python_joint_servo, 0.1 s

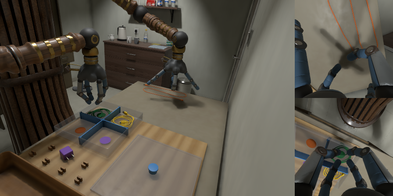R joints 50 40 -113 120 36 -100 6, 414 -32 89, 1 -1 -100, 33 94 0, 33, tips 0 -27 179, 26 0 179, 0 26 179, -26 0 179. L joints 56 61 -100 85 62 -79 -34, 686 341 84, -1 0 -100, -36 93 0, 32, tips 0 26 162, 146 0 158, 0 -25 163, -146 0 158. Torso joints 513. Base. Camera 950 -591 483, -37 81 -45, 89 44 7
right.servo_j([0.870, 0.696, -1.976, 2.098, 0.626, -1.743, 0.097])
right.gripper.move(0.033)
right.move_thumb(0.000, -0.027, 0.179)
right.move_index(0.026, 0.000, 0.179)
right.move_middle(0.000, 0.026, 0.179)
right.move_ring(-0.026, 0.000, 0.179)
left.servo_j([0.969, 1.069, -1.745, 1.482, 1.079, -1.381, -0.593])
left.gripper.move(0.032)
left.move_thumb(0.000, 0.026, 0.162)
left.move_index(0.146, 0.000, 0.158)
left.move_middle(0.000, -0.025, 0.163)
left.move_ring(-0.146, 0.000, 0.158)
torso.move(0.513)
base.move(0.000, 0.000, 0.000)

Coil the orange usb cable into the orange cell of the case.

right.servo_j([0.799, 0.831, -2.020, 2.112, 0.721, -1.639, -0.249])
right.move_ring(-0.027, 0.000, 0.179)
left.servo_j([0.897, 1.119, -1.729, 1.311, 1.161, -1.314, -0.967])
left.gripper.move(0.031)
left.move_thumb(0.000, 0.026, 0.163)
left.move_index(0.145, 0.000, 0.157)
torso.move(0.512)
